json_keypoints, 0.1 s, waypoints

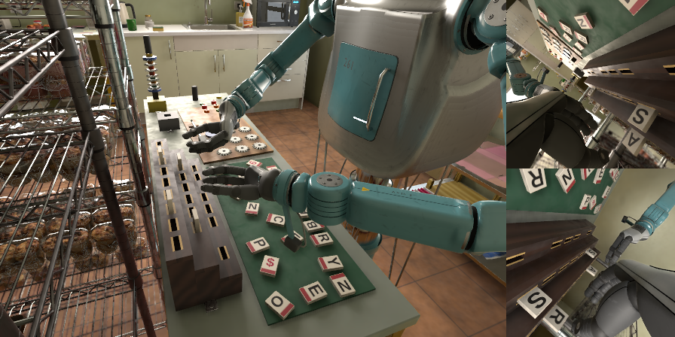R 522 -74 181, 98 5 -21, -7 99 -9, 39, tips 15 20 125, 21 74 125, 4 74 126. L 517 114 183, 97 -25 5, 23 94 24, 35, tips 15 -22 125, 21 -72 126, 4 -71 125. Base. Camera 597 563 501, -30 -79 -53, -94 33 3
{"right": {"points": [404.5, -80.5, 205.9, 523.9, -103.1, 183.8, 519.5, -44.9, 178.4], "thumb": [14.7, 20.2, 124.8], "index": [20.7, 73.6, 125.5], "middle": [3.8, 73.8, 125.7]}, "left": {"points": [401.0, 143.1, 177.6, 523.4, 139.4, 189.6, 510.9, 87.7, 176.6], "thumb": [15.0, -21.8, 124.5], "index": [21.0, -71.7, 125.9], "middle": [4.1, -71.4, 125.5]}, "base": [0.0, 0.0, 0.000]}

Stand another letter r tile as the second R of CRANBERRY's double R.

{"right": {"points": [379.2, -83.8, 222.7, 492.1, -104.3, 177.1, 484.9, -47.6, 170.2], "thumb": [13.9, 19.4, 124.9], "index": [20.7, 73.7, 125.5], "middle": [3.8, 73.9, 125.7]}, "left": {"points": [371.6, 170.4, 180.3, 492.0, 145.9, 188.7, 471.0, 98.8, 167.6], "thumb": [15.2, -21.2, 124.6], "index": [21.4, -72.0, 125.9], "middle": [4.1, -70.9, 125.5]}, "base": [-0.5, -0.3, 0.000]}
